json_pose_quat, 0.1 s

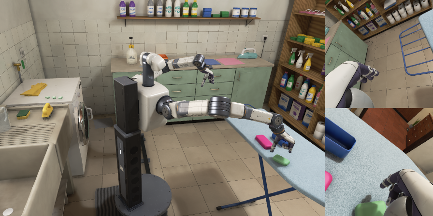R 455 -722 941, -7 -4 -100, 82 -57 -4, 60, tips 15 -5 125, 15 98 125, 6 44 74, -10 40 66, -22 39 60. L 589 -15 1079, 0 0 -100, -100 0 0, 96, tips 15 12 123, 21 -106 124, 4 -106 125, -13 -107 122, -28 -104 102. Base. Camera -719 -1156 1731, 54 71 -46, 80 -60 2
{"right": {"position": [0.455, -0.722, 0.941], "rotation": [0.001, 0.885, 0.463, -0.042], "gripper": 0.060, "thumb": [0.015, -0.005, 0.125], "index": [0.015, 0.098, 0.125], "middle": [0.006, 0.044, 0.074], "ring": [-0.010, 0.040, 0.066], "little": [-0.022, 0.039, 0.060]}, "left": {"position": [0.589, -0.015, 1.079], "rotation": [0.000, -0.707, 0.707, 0.001], "gripper": 0.096, "thumb": [0.015, 0.012, 0.123], "index": [0.021, -0.106, 0.124], "middle": [0.004, -0.106, 0.125], "ring": [-0.013, -0.107, 0.122], "little": [-0.028, -0.104, 0.102]}, "base": [0.000, 0.000, 0.000]}

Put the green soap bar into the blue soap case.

{"right": {"position": [0.456, -0.726, 0.941], "rotation": [0.002, 0.942, 0.330, -0.058], "gripper": 0.061, "thumb": [0.015, -0.005, 0.124], "index": [0.015, 0.099, 0.125], "little": [-0.021, 0.039, 0.059]}, "left": {"rotation": [0.000, -0.707, 0.707, 0.000]}}
